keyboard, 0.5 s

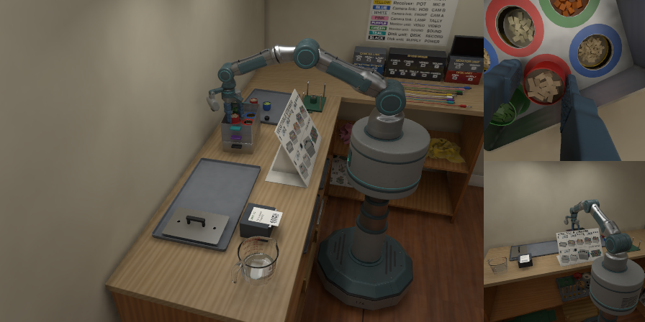R -91 981 1752, 1 100 0, -84 0 -54, 55. Base. Camera 1116, -2 58 82, 100 3 0

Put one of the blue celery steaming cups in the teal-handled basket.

> a1 r24 s1 x1
